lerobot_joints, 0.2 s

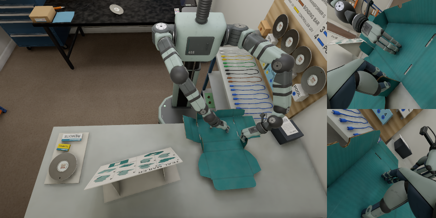R joints 92 -15 33 64 -4 -16 -73, 469 156 873, 0 2 -100, 6 100 2, 81, tips 13 -9 103, 18 89 104, 4 90 105, -11 91 102. L joints 104 30 4 68 -33 -37 -97, 548 281 915, 16 2 -99, -8 100 1, 0, tips 12 -30 104, 18 -40 105, 4 -41 105, -11 -41 102. Torso joints 833. Base. Camera 909 -198 1874, -50 0 -86, 0 100 0
{"right_j1.pos": 91.8, "right_j2.pos": -14.8, "right_j3.pos": 33.2, "right_j4.pos": 63.6, "right_j5.pos": -4.1, "right_j6.pos": -16.4, "right_j7.pos": -72.8, "right_grip.pos": 100, "right_thumb_x.pos": 13.2, "right_thumb_y.pos": -8.9, "right_thumb_z.pos": 103.0, "right_index_x.pos": 18.0, "right_index_y.pos": 88.9, "right_index_z.pos": 104.2, "right_middle_x.pos": 3.8, "right_middle_y.pos": 89.9, "right_middle_z.pos": 104.9, "right_ring_x.pos": -10.6, "right_ring_y.pos": 90.5, "right_ring_z.pos": 102.5, "left_j1.pos": 103.9, "left_j2.pos": 30.1, "left_j3.pos": 4.2, "left_j4.pos": 68.2, "left_j5.pos": -33.0, "left_j6.pos": -37.2, "left_j7.pos": -96.8, "left_grip.pos": 0, "left_thumb_x.pos": 12.1, "left_thumb_y.pos": -30.3, "left_thumb_z.pos": 104.2, "left_index_x.pos": 17.7, "left_index_y.pos": -40.5, "left_index_z.pos": 104.6, "left_middle_x.pos": 3.7, "left_middle_y.pos": -41.0, "left_middle_z.pos": 105.3, "left_ring_x.pos": -10.9, "left_ring_y.pos": -40.8, "left_ring_z.pos": 102.5, "t1.pos": 833.0, "forward.pos": 0.0, "left.pos": 0.0, "turn_left.pos": 0.0}

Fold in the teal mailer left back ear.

{"right_j1.pos": 90.5, "right_j2.pos": -15.8, "right_j3.pos": 32.6, "right_j4.pos": 61.6, "right_j5.pos": -2.9, "right_j6.pos": -17.3, "right_j7.pos": -72.3, "right_grip.pos": 100, "right_thumb_x.pos": 13.9, "right_thumb_y.pos": -5.5, "right_thumb_z.pos": 103.8, "right_index_x.pos": 17.9, "right_index_y.pos": 88.8, "right_index_z.pos": 104.2, "right_middle_x.pos": 1.2, "right_middle_y.pos": 92.8, "right_middle_z.pos": 106.1, "right_ring_x.pos": -10.5, "right_ring_y.pos": 90.5, "right_ring_z.pos": 102.5, "left_j1.pos": 109.5, "left_j2.pos": 32.3, "left_j3.pos": -1.4, "left_j4.pos": 83.6, "left_j5.pos": -34.7, "left_j6.pos": -20.5, "left_j7.pos": -110.3, "left_grip.pos": 0, "left_thumb_x.pos": 14.9, "left_thumb_y.pos": -50.0, "left_thumb_z.pos": 96.3, "left_index_x.pos": 16.7, "left_index_y.pos": -31.4, "left_index_z.pos": 100.0, "left_middle_x.pos": 4.3, "left_middle_y.pos": -35.4, "left_middle_z.pos": 101.8, "left_ring_x.pos": -9.7, "left_ring_y.pos": -36.9, "left_ring_z.pos": 101.1, "t1.pos": 831.4, "forward.pos": -0.1, "left.pos": -0.1, "turn_left.pos": 0.0}
